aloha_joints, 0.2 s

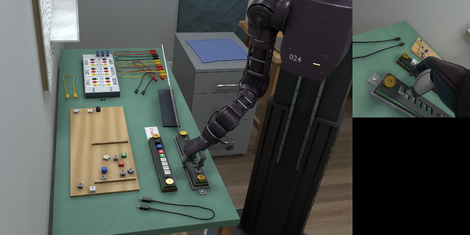R joints -23 4 -3 116 -28 -71 56, 313 -224 54, 0 0 -100, 67 -74 0, 17, tips 13 19 104, 13 61 106, 5 36 62, -9 33 56, -18 33 49. Torso joints 781. Base. Camera 1223 226 896, -73 -42 -54, -54 84 7
[-0.395, 0.063, -0.054, 2.023, -0.487, -1.235, 0.984, 0.21, 0.013, 0.019, 0.104, 0.013, 0.061, 0.106, 0.005, 0.036, 0.062, -0.009, 0.033, 0.056, -0.018, 0.033, 0.049, 0.781, 0.000, 0.000, 0.000]

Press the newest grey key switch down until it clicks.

[-0.389, 0.060, -0.052, 1.967, -0.495, -1.194, 1.004, 0.21, 0.013, 0.018, 0.105, 0.012, 0.061, 0.106, 0.005, 0.036, 0.062, -0.009, 0.034, 0.055, -0.018, 0.033, 0.050, 0.781, 0.000, 0.000, 0.000]
